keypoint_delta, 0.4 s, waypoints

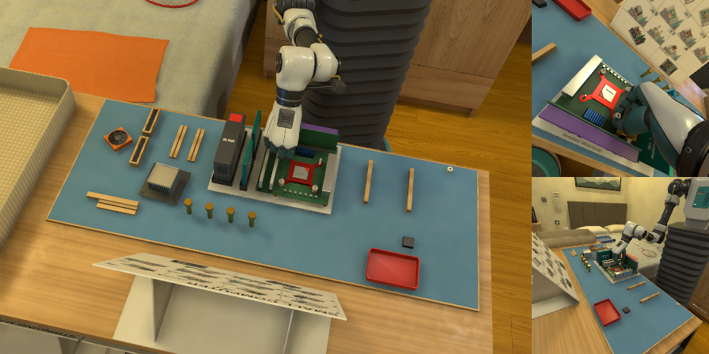R 104 1056 778, 4 99 13, -20 13 -97, 2, tips 15 35 125, 16 59 125, 7 44 71, -10 41 63, -21 39 57. Base. Camera 1113, 4 83 55, 100 -5 0

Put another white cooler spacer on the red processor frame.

R499506496500500502501500511t501503499i500498500m500500500r500500500l500500499 B500500500
